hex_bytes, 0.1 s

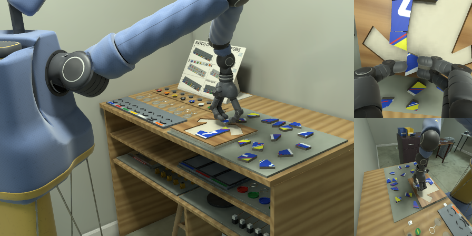R 171 670 1826, -1 100 0, -67 0 74, 20, tips 0 -24 159, 15 18 160, -15 19 160. Base. Camera 1579, -2 33 94, 100 7 0

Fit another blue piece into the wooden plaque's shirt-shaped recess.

800800812800800800F79800800800800800800800800800800800800
